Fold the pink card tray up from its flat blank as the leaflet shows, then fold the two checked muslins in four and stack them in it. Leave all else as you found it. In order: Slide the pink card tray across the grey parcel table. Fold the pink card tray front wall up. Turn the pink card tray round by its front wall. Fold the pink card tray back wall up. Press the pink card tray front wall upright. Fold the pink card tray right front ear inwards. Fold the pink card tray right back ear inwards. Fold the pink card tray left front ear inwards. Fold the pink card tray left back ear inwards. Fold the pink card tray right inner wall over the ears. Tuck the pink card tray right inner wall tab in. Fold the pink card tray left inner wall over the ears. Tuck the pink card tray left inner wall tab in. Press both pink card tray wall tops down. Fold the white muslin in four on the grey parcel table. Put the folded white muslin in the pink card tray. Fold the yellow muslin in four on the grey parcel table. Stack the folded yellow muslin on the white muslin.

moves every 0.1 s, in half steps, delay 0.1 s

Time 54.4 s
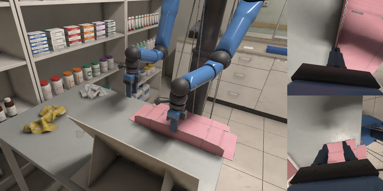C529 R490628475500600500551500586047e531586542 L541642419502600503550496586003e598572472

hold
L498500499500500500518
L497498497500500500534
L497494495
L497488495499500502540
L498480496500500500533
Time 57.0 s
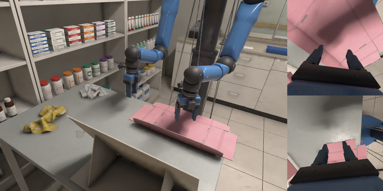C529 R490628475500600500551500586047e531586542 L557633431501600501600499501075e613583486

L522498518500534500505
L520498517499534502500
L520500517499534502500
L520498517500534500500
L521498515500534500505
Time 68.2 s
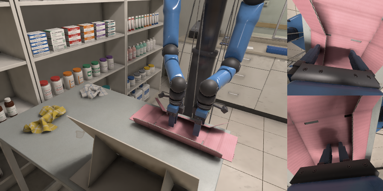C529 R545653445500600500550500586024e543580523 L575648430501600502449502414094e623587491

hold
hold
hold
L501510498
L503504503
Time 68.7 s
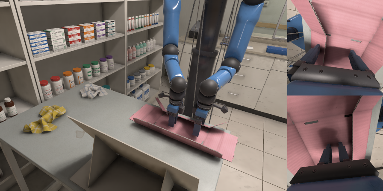C529 R545653445500600500550500586024e543580523 L575647430500600502449502414094e624587492

L505496507
L508488509
L510484513
L510486516
L510488519
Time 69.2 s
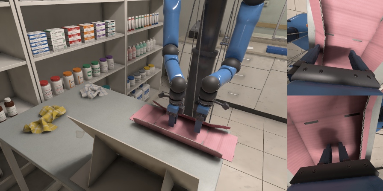C529 R545653445500600500550500586024e543580523 L577643434500600500450500414094e627588496

L512492520
L513496521
L514498524
L514500524
L515502523
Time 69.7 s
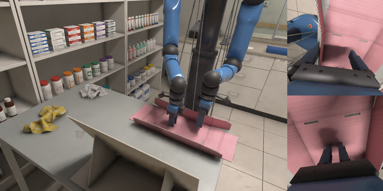C529 R545653445500600500550500586024e543580523 L581641441500600500450500414094e632589502

L515502523
L515502523
L510502519
L507502511
L503502505
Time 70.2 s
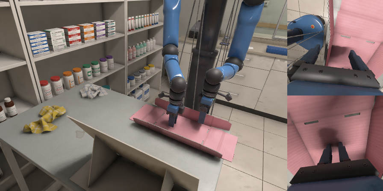C529 R545653445500600500550500586024e543580523 L585641447500600500450500414094e636589507

L500502500
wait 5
L498502499
hold
hold
hold
L498484490
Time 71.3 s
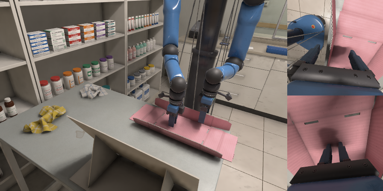C529 R545653445500600500550500586024e543580523 L585641447500600500450500414094e636589508

L496468483500502500500
L486470467500504500500
L473478449
L463488435
L457498430
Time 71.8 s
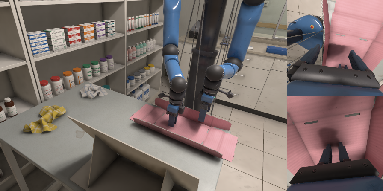C529 R545653445500600500550500586024e543580523 L580635439500600500448500414094e629588498

L455500429
L456500427
L456500427
L457502430
L460504436
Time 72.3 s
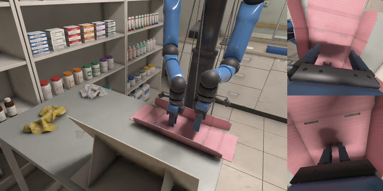C529 R545653445500600500550500586024e543580523 L567635417500600500448500414094e615582480

L466510443
L480524465
L493534489
L500532500
L498524499
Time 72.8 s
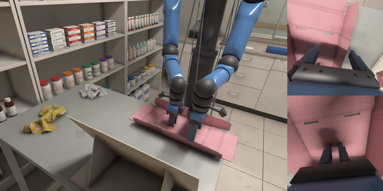C529 R545653445500600500550500586024e543580523 L563641410500600500448500414094e611578473

L500514497
hold
hold
hold
L500502503
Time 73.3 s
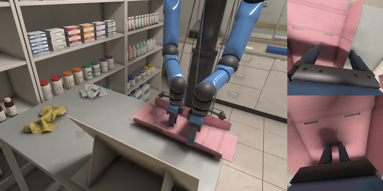C529 R545653445500600500550500586024e543580523 L563642410500600500448500414094e611578473

L504500508
L508500512
L510502516
L513502519
L513502519
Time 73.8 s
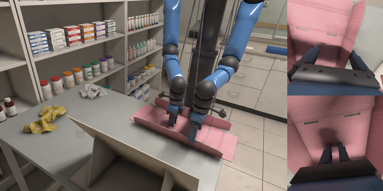C529 R545653445500600500550500586024e543580523 L565642414500600499448499414094e614581478

L512500517
L512500517
L510502516
L510502516
L512504517
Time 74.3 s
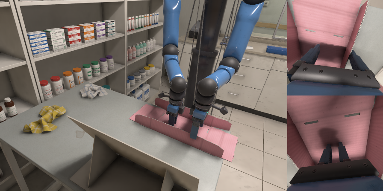C529 R545653445500600500550500586024e543580523 L568641419500600499448499414094e617583483

L512506517
L512510517
L512512517
L510514516
L510516516
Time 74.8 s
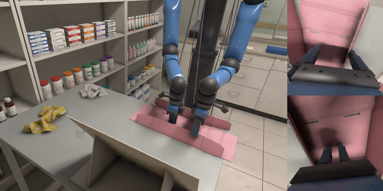C529 R545653445500600500550500586024e543580523 L571643423499600499448499414094e620585487

L510518516
L508518512
L508520512
L508520512
L508520512
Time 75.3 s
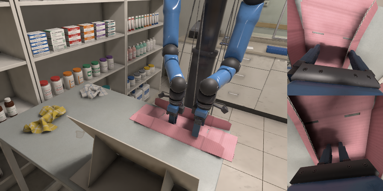C529 R545653445500600500550500586024e543580523 L572646425498600497448496415094e622586490

hold
hold
hold
hold
hold
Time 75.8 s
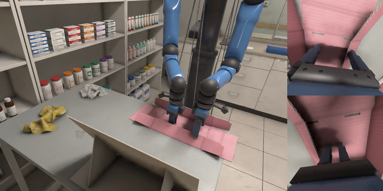C529 R545653445500600500550500586024e543580523 L573646426498600497448496415094e623586490

hold
hold
hold
hold
hold
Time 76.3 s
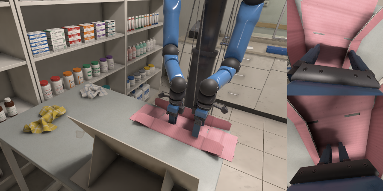C529 R545653445500600500550500586024e543580523 L573646426498600497448496415094e623586490

hold
hold
hold
hold
hold
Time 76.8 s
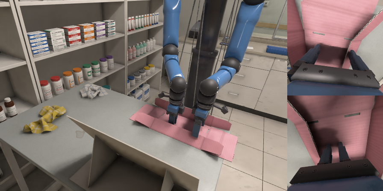C529 R545653445500600500550500586024e543580523 L573646426498600497448497415094e623586490

hold
L502504501
L498498499
L495490491
L490484484
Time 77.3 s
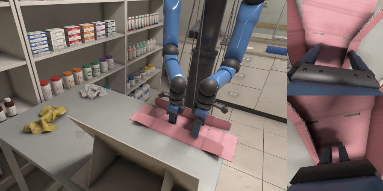C529 R545653445500600500550500586024e543580523 L572645425499600499448498414094e622586489

L486484476
L483486473
L483494470
L482498469
L483500465
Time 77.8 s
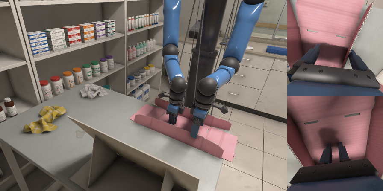C529 R545653445500600500550500586024e543580523 L568642417500600500448500414094e616583482

L482498462500500500492
L486486460
L491476461500500500476
L495468459
L500466456500500500460
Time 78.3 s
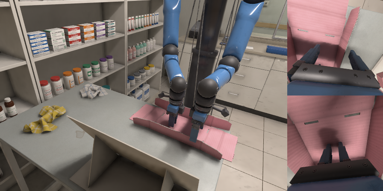C529 R545653445500600500550500586024e543580523 L565636408500600500448500414083e611578473

L507478448500500500467
L509494440500500500462
L511502436
L514504436500500500471
L521506440
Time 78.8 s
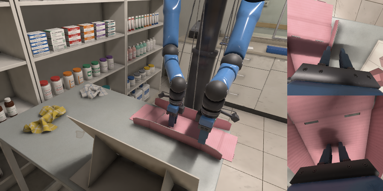C529 R545653445500600500550500586024e543580523 L568634392500600500448500415017e609571461

L528510448500500500489
L526522462
L520534475
L512546489
L505548494
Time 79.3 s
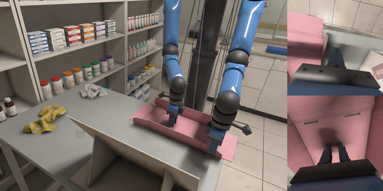C529 R545653445500600500550500586024e543580523 L575641383500600500448500414001e609566453

L501542498
L501530498
L500516497
hold
hold
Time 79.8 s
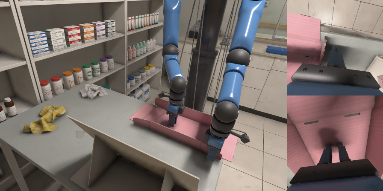C529 R545653445500600500550500586024e543580523 L575647383500600500448500415001e609564451

L502502507
L507502514
L512502520500502500500
L517502527
L520504529
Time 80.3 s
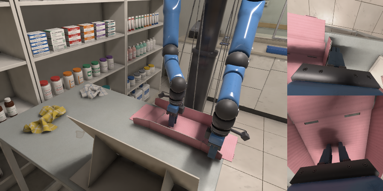C529 R545653445500600500550500586024e543580523 L578647388500600500447499415001e612570458

L521506531
L520504529
L520502529
L515502528
L510502532
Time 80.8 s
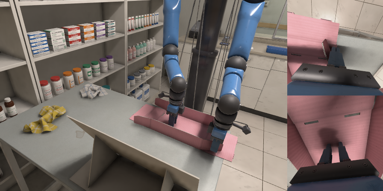C529 R545653445500600500550500587024e543580523 L583647397499600499447499415000e617578468

L503504537
L497506541
L488506542
L484510541
L479510535
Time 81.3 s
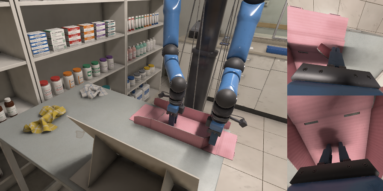C529 R545653445500600500550500587025e543580523 L582646407500600499448499415001e620582477

L474510531
L470510527
L464508522
L461502512
L461502506
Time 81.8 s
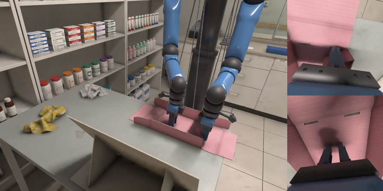C529 R545653445500600500550500587025e543580523 L574647414500600500447500415001e618583480

L462502499
L463502495
L470502493
L478502492
L488502493
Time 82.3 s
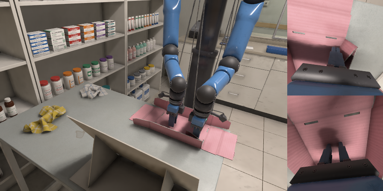C529 R545653445500600500550500587025e543580523 L566647413500600500447500415001e613580477

hold
hold
hold
hold
L508500499
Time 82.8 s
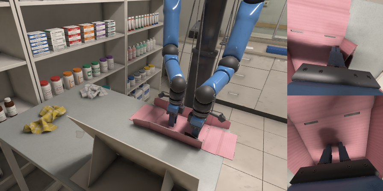C529 R545653445500600500550500587025e543580523 L565647413500600500447500415001e613580476

L518498500
L531498500
L540494499
L539490494
L537486487
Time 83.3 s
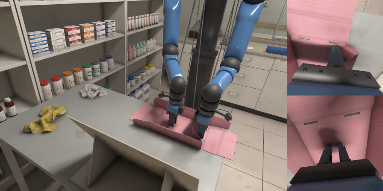C529 R545653445500600500550500587025e543580523 L575645413499600500447499415001e618583480

L532480480
L528474479
L519462480
L514452480
L508458484
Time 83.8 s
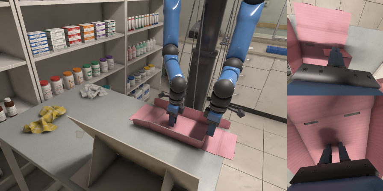C529 R545653445500600500550500587025e543580523 L581635409499600500447499415001e620583478

L505470488
L501486493
hold
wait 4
L498504496
hold
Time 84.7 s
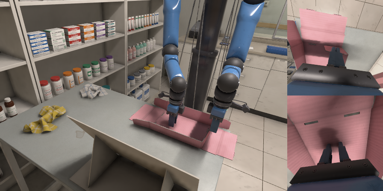C529 R545653445500600500550500587025e543580523 L582631408500600500447500415001e620582477

hold
hold
L509502510
L521504525
L534506541
L543504554
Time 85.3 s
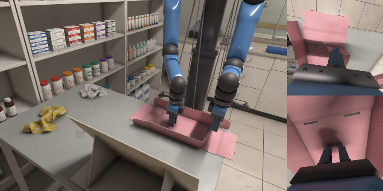C529 R545653445500600500550500587025e543580523 L587631414500600500447499415001e623585483

L547504560501498498500
L547506560
L546506557500498500500
L546506557
L545506558501498498500
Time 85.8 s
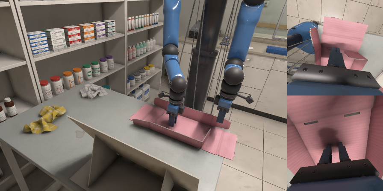C529 R545653445500600500550500587025e543580523 L599632429499600499449499414001e634589502

L545506558
L546510557
L543518554
L537530543
L526540532
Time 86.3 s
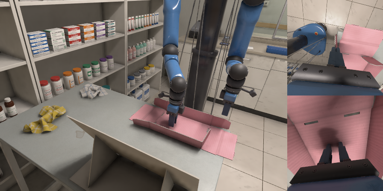C529 R545653445500600500550500587025e543580523 L612636447500600499449499414001e641588521

L513546516
L503548503
L498540496
L498528496
L498514496
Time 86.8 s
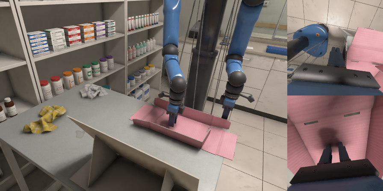C529 R545653445500600500550500587025e543580523 L614646450500600500449500414001e642587524

hold
hold
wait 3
L501500496
hold
hold
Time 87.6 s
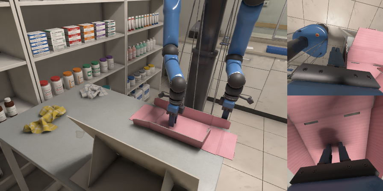C529 R545653445500600500550500587025e543580523 L614647450500600499449500414001e642587524

hold
L493502489
L487502481
L483502473
L481504466
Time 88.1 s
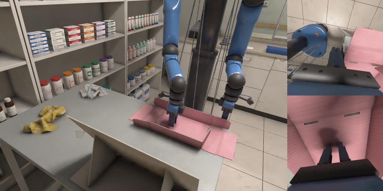C529 R545653445500600500550500587025e543580523 L612647446500600499449500414001e641588521

L480504465
L480508465
L479504462
L479500462
L477500465
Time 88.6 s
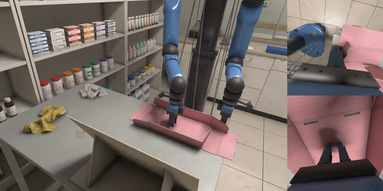C529 R545653445500600500550500587025e543580523 L607648437500600500449500414001e637589511

L473500470
L466502475
L460502480
L458502488
L458502494
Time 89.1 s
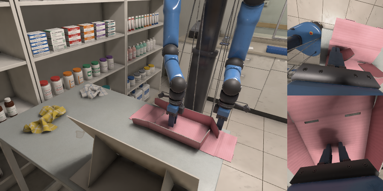C529 R545653445500600500550500586024e543580523 L598647432500600500449500414001e634589503

L460502501
L464502506
L464502512
L466500516502498501500
L471500523
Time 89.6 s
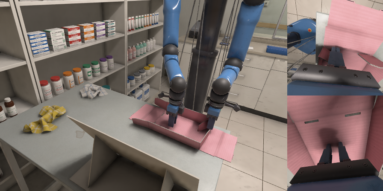C529 R545653445500600500550500586024e543580523 L588648434500600500450500414001e632589501

L474502528
L482502532
L486500533
L491502526
L495502519
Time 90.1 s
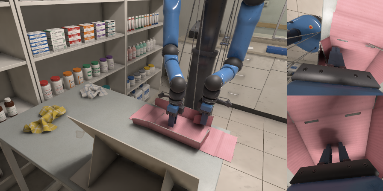C529 R545653445500600500550500586024e543580523 L583648443500600500450500413001e634589505

hold
hold
hold
L502500488
L504498477
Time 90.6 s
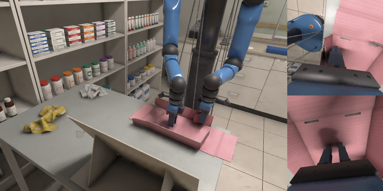C529 R545653445500600500550500586024e543580523 L583647443500600500450500413001e634589505

L504496464
L506496458
L515490457
L522484464
L527478471
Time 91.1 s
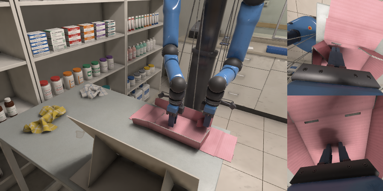C529 R545653445500600500550500586024e543580523 L587645433500600500450500413001e631588500

L529474477
L527464483
L520456488500500500505
L509456492
L495458493500500500507
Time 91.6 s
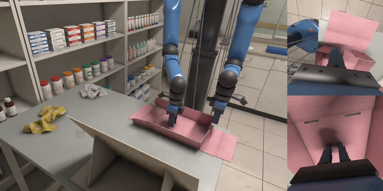C529 R545653445500600500550500586024e543580523 L593634430499600500450500413003e631588499

L471472494
L447488495501500498507
L440500494
L441510493500500500512
L447524492
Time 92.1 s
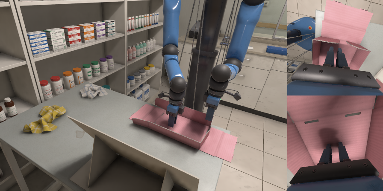C529 R545653445500600500550500586024e543580523 L580631428500600500450500413026e625587492

L454538493
L472550493
L490558497
L500562497
L501560498
